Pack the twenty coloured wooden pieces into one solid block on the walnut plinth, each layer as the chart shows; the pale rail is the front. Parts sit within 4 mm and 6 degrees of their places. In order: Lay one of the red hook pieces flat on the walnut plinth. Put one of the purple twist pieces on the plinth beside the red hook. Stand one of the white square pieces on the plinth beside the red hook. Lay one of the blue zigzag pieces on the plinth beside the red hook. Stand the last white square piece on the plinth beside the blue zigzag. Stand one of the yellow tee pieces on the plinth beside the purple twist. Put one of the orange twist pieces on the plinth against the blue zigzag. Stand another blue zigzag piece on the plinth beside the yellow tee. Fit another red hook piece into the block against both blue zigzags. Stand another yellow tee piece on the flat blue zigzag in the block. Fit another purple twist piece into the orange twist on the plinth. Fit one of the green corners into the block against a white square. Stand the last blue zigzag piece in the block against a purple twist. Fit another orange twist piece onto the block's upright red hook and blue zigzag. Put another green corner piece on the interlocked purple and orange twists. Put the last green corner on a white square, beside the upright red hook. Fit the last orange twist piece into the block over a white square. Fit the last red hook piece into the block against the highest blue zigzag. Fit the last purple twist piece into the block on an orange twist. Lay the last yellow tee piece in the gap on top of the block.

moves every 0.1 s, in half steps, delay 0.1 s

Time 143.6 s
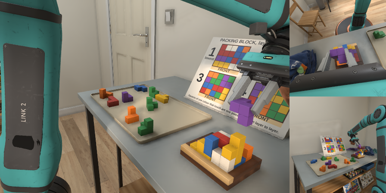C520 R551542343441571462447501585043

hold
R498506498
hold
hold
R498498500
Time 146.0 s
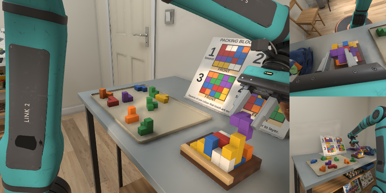C520 R552550343440571462446500584043

R498512500
R496512501
R496512501
R496512499
R498514498
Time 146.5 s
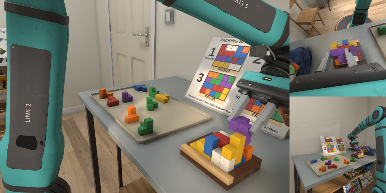C520 R552553343440571462446500584043

R498514498
R496512501
R496512501
R496510501
R498512498
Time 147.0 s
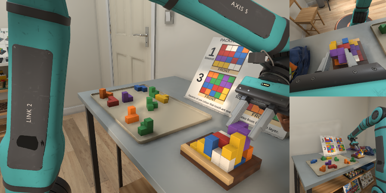C520 R552557343440571462446500584043

R498512498
R498512500
R496512501
R496512501
R496512501
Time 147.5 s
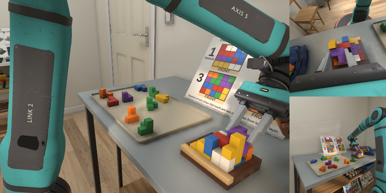C520 R552560343440571462446500584043

R498512500
R498512500
R498510500
hold
hold
